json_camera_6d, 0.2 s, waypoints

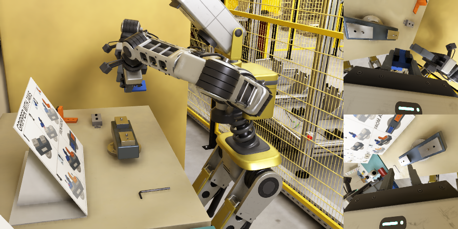R -173 -114 1335, -12 95 -30, 12 32 94, 37. L -142 -100 1247, -21 42 88, -18 -91 38, 36. Base. Camera 611, 3 -93 -36
{"right": {"position": [-0.173, -0.114, 1.335], "rotation": [-0.985, -0.079, 0.154, 0.122, 0.315, 0.941], "gripper": 0.037}, "left": {"position": [-0.142, -0.100, 1.247], "rotation": [-0.960, 0.079, -0.269, -0.182, -0.906, 0.383], "gripper": 0.036}, "base": [0.000, 0.000, 0.000]}

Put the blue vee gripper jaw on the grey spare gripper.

{"right": {"position": [-0.220, -0.106, 1.371], "rotation": [-0.814, -0.225, 0.536, 0.475, 0.274, 0.836], "gripper": 0.043}, "left": {"position": [-0.141, -0.100, 1.248], "rotation": [-0.990, 0.022, -0.136, -0.084, -0.880, 0.468], "gripper": 0.000}, "base": [0.000, 0.000, 0.000]}
